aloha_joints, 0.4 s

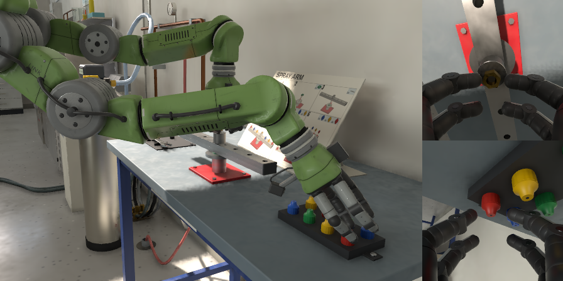R joints 32 2 37 60 151 71 86, 577 -547 54, 45 -45 -77, 71 71 0, 35, tips 18 -25 146, 18 25 146, -18 26 147, -18 -26 147. L joints -31 38 29 35 135 127 -27, 578 -98 119, 0 0 -100, 98 -21 -1, 23, tips 18 19 131, 18 -19 130, -18 -18 130, -18 19 131. Torso joints 747. Base. Camera 86 -923 328, 47 85 -23, 88 -48 1
[-0.536, 0.655, 0.505, 0.615, 2.349, 2.224, -0.465, 0.18, 0.018, 0.019, 0.131, 0.018, -0.019, 0.130, -0.018, -0.018, 0.130, -0.018, 0.019, 0.131, 0.552, 0.037, 0.639, 1.052, 2.630, 1.233, 1.494, 0.27, 0.018, -0.025, 0.146, 0.018, 0.025, 0.146, -0.018, 0.026, 0.147, -0.018, -0.026, 0.147, 0.747, 0.000, 0.000, 0.000]

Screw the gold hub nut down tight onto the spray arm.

[-0.514, 0.765, 0.317, 0.696, 2.351, 2.225, 0.464, 0.18, 0.018, 0.020, 0.131, 0.018, -0.019, 0.130, -0.018, -0.019, 0.130, -0.018, 0.018, 0.131, 0.552, 0.037, 0.639, 1.052, 2.630, 1.234, 1.494, 0.27, 0.018, -0.025, 0.146, 0.018, 0.025, 0.147, -0.018, 0.026, 0.147, -0.018, -0.026, 0.147, 0.747, 0.000, 0.000, 0.000]
